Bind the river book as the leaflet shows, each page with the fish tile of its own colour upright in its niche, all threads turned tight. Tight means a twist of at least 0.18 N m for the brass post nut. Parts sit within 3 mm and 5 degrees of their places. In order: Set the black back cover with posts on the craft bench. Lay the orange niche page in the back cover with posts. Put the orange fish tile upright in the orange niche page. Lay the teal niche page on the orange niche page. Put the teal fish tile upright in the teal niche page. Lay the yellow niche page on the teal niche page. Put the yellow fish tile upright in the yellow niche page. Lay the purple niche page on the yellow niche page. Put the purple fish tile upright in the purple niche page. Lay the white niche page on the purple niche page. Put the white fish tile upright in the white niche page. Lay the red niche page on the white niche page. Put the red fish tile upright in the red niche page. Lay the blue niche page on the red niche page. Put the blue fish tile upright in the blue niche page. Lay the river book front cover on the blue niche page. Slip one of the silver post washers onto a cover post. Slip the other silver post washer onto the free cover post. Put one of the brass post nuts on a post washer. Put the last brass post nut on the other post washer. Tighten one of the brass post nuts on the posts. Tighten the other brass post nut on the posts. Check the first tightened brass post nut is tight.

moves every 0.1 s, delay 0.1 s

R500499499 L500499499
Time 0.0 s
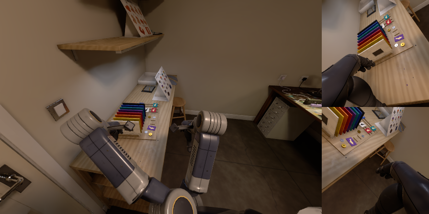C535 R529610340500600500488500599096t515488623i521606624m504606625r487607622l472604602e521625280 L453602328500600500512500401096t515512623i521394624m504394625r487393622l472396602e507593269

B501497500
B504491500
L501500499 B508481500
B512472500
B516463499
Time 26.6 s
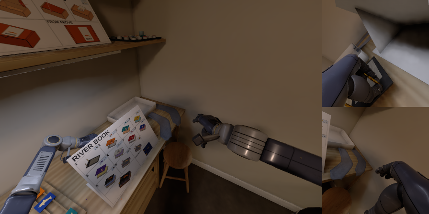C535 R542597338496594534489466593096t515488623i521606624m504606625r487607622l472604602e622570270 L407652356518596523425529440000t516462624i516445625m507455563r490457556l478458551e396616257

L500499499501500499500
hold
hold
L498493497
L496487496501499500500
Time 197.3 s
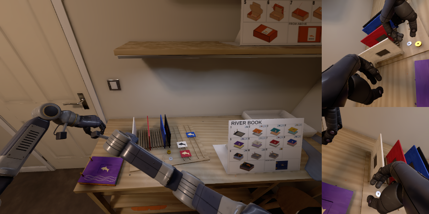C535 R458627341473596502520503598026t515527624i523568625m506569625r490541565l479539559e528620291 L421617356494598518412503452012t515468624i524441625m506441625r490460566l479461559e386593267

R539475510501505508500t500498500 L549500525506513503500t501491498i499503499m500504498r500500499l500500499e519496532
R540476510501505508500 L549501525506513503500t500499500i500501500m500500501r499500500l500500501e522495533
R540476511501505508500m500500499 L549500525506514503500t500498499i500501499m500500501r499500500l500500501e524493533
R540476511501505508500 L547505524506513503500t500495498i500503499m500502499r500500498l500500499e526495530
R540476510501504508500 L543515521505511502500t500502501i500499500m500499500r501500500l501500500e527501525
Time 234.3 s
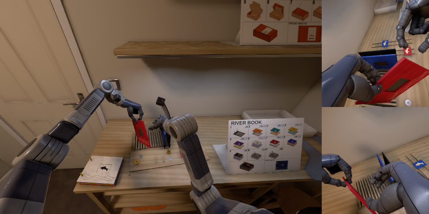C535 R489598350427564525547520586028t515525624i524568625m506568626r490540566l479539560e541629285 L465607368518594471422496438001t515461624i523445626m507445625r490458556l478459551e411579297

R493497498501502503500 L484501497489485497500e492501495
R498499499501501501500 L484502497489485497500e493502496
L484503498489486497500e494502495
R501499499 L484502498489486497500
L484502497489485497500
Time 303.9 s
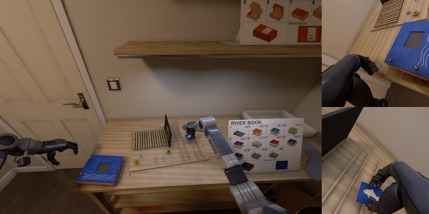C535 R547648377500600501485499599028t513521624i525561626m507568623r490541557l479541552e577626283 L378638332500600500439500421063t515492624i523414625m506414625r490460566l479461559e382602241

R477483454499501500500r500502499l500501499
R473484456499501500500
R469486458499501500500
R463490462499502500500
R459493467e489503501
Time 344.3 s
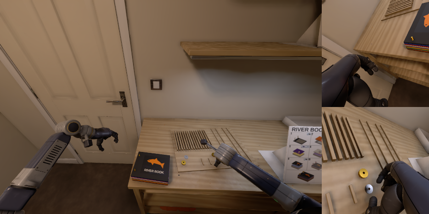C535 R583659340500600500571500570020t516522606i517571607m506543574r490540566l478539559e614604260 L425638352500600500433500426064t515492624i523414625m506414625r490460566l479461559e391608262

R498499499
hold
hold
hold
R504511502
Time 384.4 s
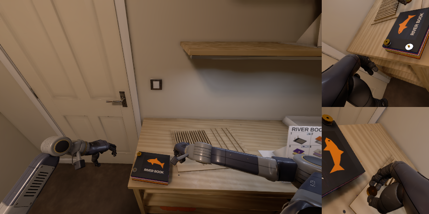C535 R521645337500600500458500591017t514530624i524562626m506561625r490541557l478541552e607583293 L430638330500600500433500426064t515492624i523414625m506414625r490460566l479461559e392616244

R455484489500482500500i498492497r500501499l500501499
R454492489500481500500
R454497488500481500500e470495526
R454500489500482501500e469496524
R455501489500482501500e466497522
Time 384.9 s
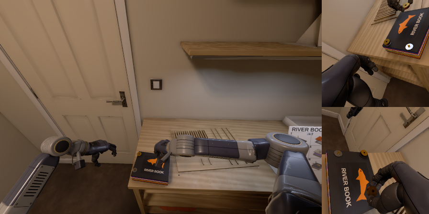C535 R495639331501600500429500571017t514530624i524562625m506561625r490542556l478542551e591580308 L430638330500600500433500426064t515492624i523414625m506414625r490460566l479461559e392616244

R455502489500482500500e464499520
R455504489500482500500e462499518
R454507488500481501500e461501515
R458507489500483501500
R475504493500490501500
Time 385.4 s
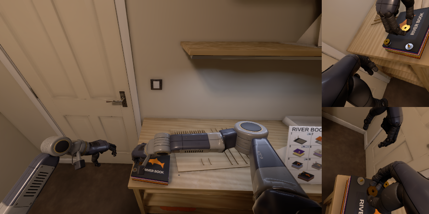C535 R470642325501600500409501542017t514530624i524562625m506561625r490542556l478542551e570579317 L430638330500600500433500426064t515492624i523414625m506414625r490460566l479461559e392616244

R492501497
hold
hold
hold
hold
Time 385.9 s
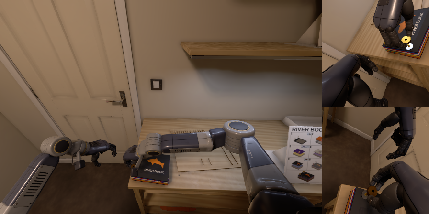C535 R466643324500600500407500537017t514530624i524562625m506561625r490542556l478542551e568580317 L430638330500600500433500426064t515492624i523414625m506414625r490460566l479461559e392616244

hold
R502500499
hold
hold
hold
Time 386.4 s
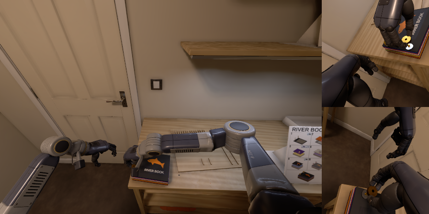C535 R466643324500600500407500537017t514530624i524562625m506561625r490542556l478542551e568580317 L430638330500600500433500426064t515492624i523414625m506414625r490460566l479461559e392616244

R501504499501499500500
R501509500
R501509500
R501507499
R501505499
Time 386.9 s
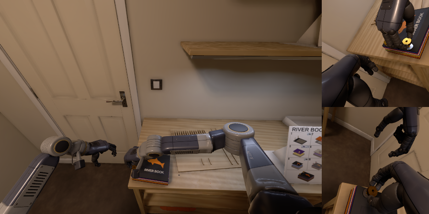C535 R466646325500600500407500536017t514530624i524562625m506561625r490542556l478542551e568582317 L430638330500600500433500426064t515492624i523414625m506414625r490460566l479461559e392616244

R501503499
R501502499
R501502499
Rt500514497r499501500
hold
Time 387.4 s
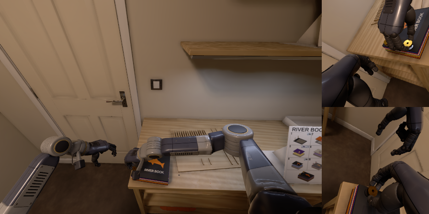C535 R466648325500600500407500536017t514530624i524562625m506561625r490542556l478542551e568583316 L430638330500600500433500426064t515492624i523414625m506414625r490460566l479461559e392616244

hold
Rt501512497i499494498m500495498
Rt502510497m500496498
R501501499
R501503499500503500500
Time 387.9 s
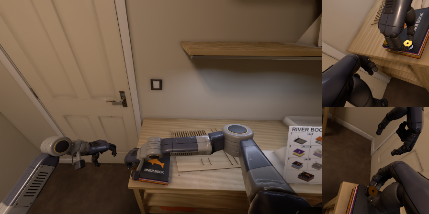C535 R466648325500600500407500536017t513529625i524562625m506561625r490543556l478542551e568584316 L430638330500600500433500426064t515492624i523414625m506414625r490460566l479461559e392616244

R501503499500518500500i500495499m500496499
R501501499500535500500
R501500499500545500500t502511497i499494498m500495498
R501500499500551500500t502512497i498493498m500494498
R501500499501554500500t503514496m500493497e454521495
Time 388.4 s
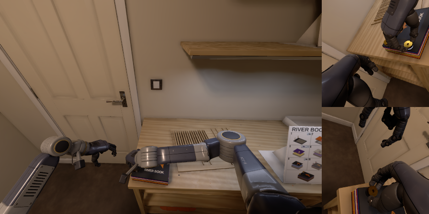C535 R466649325500600499439500579017t513530624i524562625m506562625r490543556l478542551e559595314 L430638330500600500433500426064t515492624i523414625m506414625r490460566l479461559e392616244

R501500499501555500500i499493498
R501500500500555500500e446512491
R501499499500555499500m499494498
R501499499501543499500
R501500499501521499500
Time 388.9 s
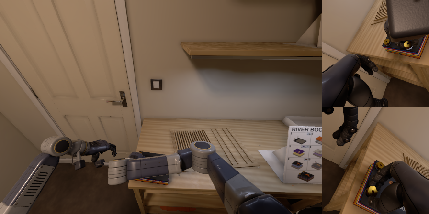C535 R466649325500600500535500594017t513530624i524562625m506561625r490543556l478542551e533602309 L430638330500600500433500426064t515492624i523414625m506414625r490460566l479461559e392616244

L502499499
hold
Rt504510498i499495499m500496499
Rt502505499i499498499m500498499
Rt499500500i500499500m500501500
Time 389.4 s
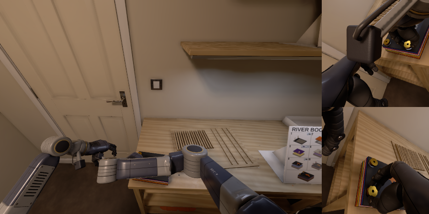C535 R466649325500600500544499590017t514529624i525562625m506561625r490543556l478542551e532602308 L430638330500600500433500426064t515492624i523414625m506414625r490460566l479461559e392616244

Rt499499500i500501500m500502500
Rt500498500i500503500m500503500
Rt500497500i500504500m500504500
Rt501495500i500506500m500507500r500499502l500499501
Rr500500504l501498505
Rt502498500i499503500r500499505l500499504
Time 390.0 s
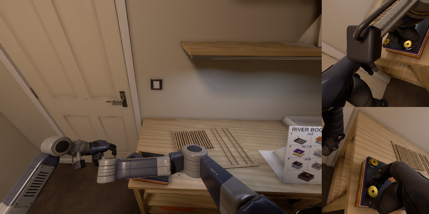C535 R466649325500600500544499590028t513524624i525568625m506568625r490542557l478541551e532602308 L430638330500600500433500426064t515492624i523414625m506414625r490460566l479461559e392616244

Rt501500500r501497505l501498504
Rt501501500r500498504l501499504
R501487499r500498503l501499504
R501467499r500500502e497484508
R501464499r500500502
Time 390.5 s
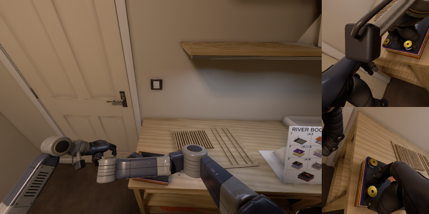C535 R466645324500600500544500590031t515524624i524569625m506570625r490540564l479539558e531599310 L430638330500600500433500426064t515492624i523414625m506414625r490460566l479461559e392616244

R501481499l500500501
hold
Rr500500501
hold
R505494499500496500500t500492500i500509500m500508500
R511483500500488500500t500490500i500510500m500510500
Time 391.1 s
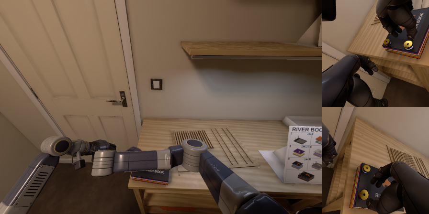C535 R467638324500600500543500590031t515524624i524570625m506570625r490540566l478539559e532597311 L430638330500600500433500426064t515492624i523414625m506414625r490460566l479461559e392616244

R515476502500483500500
R516475502500481500500
R516477502500481500500e530488509
R516478502500481500500e531486508
R515481501500481500500
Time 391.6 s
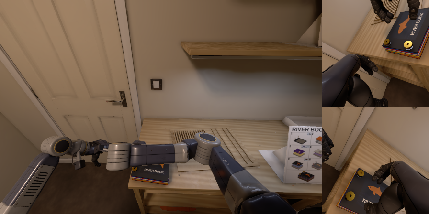C535 R474626326500600501512499599051t515514624i524579625m506580625r490540566l478539559e547591316 L430638330500600500433500426064t515492624i523414625m506414625r490460566l479461559e392616244

R515484501500482500500
R516488502499482500500 L513502497500498500500t500491500i501508500m500508500e501501501
R516493502499481500500 L535506493500495500500t500488500i501512500m500512500
R516497502500481501500 L551508490500492501500t500488500i500512500m500512500
R517499501500482501500e536501492 L556508490500492501500t500500499i500501500m500501500
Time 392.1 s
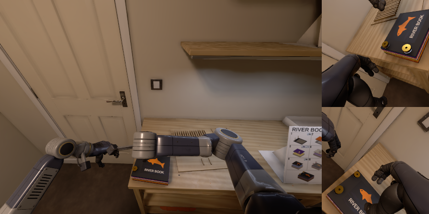C535 R482619327500600500476500597051t515514624i524579625m506580625r490540566l478539559e565589315 L440640328500600500437500422046t515484624i524423625m506423626r490460566l479461559e396620245

R516501501500482500500e535500491 L555508490500492500500t500495499i499502499m500502499r500500499
R515502502500481500500 L554509490500492500500t500499500i500504500m500504500r500499500
R515507502500481500500 L542507492501494500500t500497501i500505500m500505500
R515514501500482500500 L520503495501497500500t500497500i500504500
R515523501500482500500 L504500498t500495499m500502499
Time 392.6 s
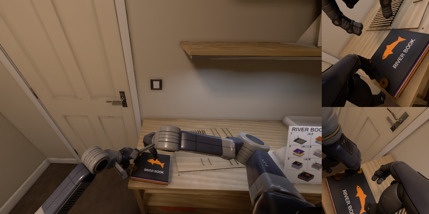C535 R490622329500600500443500582051t515514624i524579625m506580625r490540566l478539559e583592308 L466645324499600500448500415036t515480624i524428625m506429625r490459566l479461559e405626250

R514530501500481500500 Lt501488498i499505499m500506498r500500497l500499498
R514534502500481500500e527512476 Lt500499500i500501500m500501500r500501500l500500501
R515538502500481500500e524509477 Lt500495500i500503500m500503500r500500499l500500499
R515539502500482501500e519509479 Lt499505501i501498500m500497501r500500502l500500501
R514538501500484501500 Li500498501
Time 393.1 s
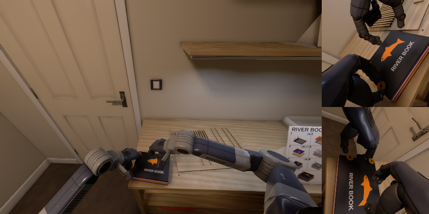C535 R498640330500600500418500557051t515514624i524579625m506580625r490540566l478539559e596599296 L466645324500600500448500415026t515472624i523432625m506432625r490460565l479461559e405626250

R510531500500489500500
R504521500500495500500
R500512499
Ri500501500
Rm501501500
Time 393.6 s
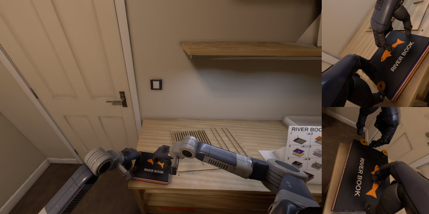C535 R501651331499600500411499546051t514513624i523579625m506579625r490540566l478539559e598601293 L466644325500600500448500415032t515476624i523429626m506430625r490459566l478460559e405626250

Rt501501500
Rm501502500
Rt501502500i500502500
Rm500502501
L499500500
Rt501502501i501502501
Rt501503501m500502501
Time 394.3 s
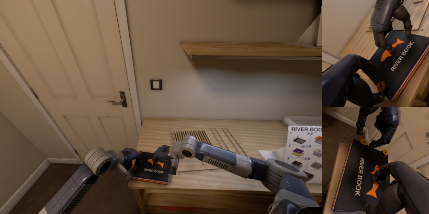C535 R501651331499600500411499546051t515513624i523579625m507579625r490540566l478539559e598601293 L465645325500600500448500415032t515476624i523429626m506430625r490459566l478460559e404626250

R501507499500500499500
Ri501503500m500502501
L500500500i500501499
Ri500503500 L500504500m500501500
L500509500
Rt501503500 L500511500
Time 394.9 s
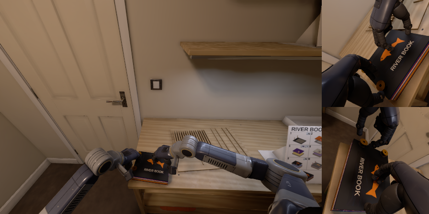C535 R501651331500600500411500546052t515513625i524580625m507580625r490540566l478539559e598601293 L465647325500600500448500415031t515477624i523431625m506430625r490459566l478460559e405627249

L500510500500496500500t500498500i500502500m500502500
Ri500501500 L499507500500477500500t501495500i500501500r500500499
L500502500500458500500t500498500i500502500m500503500r500501500e531518497
Rm499502501 L501499500500449500500t500496500i500503500m500504500
L501499500500446500500t500497500m500504500e533509521
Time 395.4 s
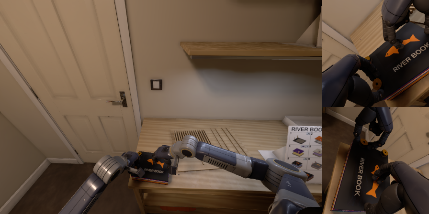C535 R501651331500600500411500545052t515514625i524581625m506580625r490540566l478539559e598601294 L465649325500600500498500400025t515473624i523433625m506434625r490460566l478460559e417634248

L500500500500445500500i500503500
Rt501503499 L500500500500453501500i501500500m500501500r500499499
Ri499500500 L500500500500492501500t501490497i500503499m500504498r500499498l501500498e504499508
L500500500500532500500t502483494i499506498m499508496r500500497e484502477
Rm500502501 L499499499500550500500t501485495r500500497l501500497
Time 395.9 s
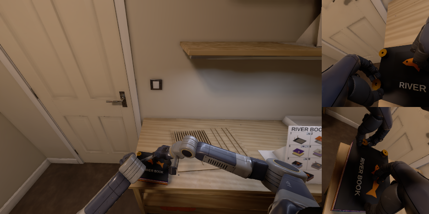C535 R501651331499600500411499545052t515513624i524581625m506580625r490540566l478539559e597601293 L465650325500600499533499406018t517469623i523437624m506436624r490460564l479460558e422634253

L499498500501555500500t500484495i499505499m500508497r500500497e470494475
Rt502504500i500499500 L499498501501555499500t498485495i499506498m500509497r500500497l500500498
Rt502504501 L499498501501555499500t498483495i499507498m500510497r500500497l500500498
L499499501500555499500r500500497l500500498
Rt502504501 L499499501500555499500r500500497l500499498
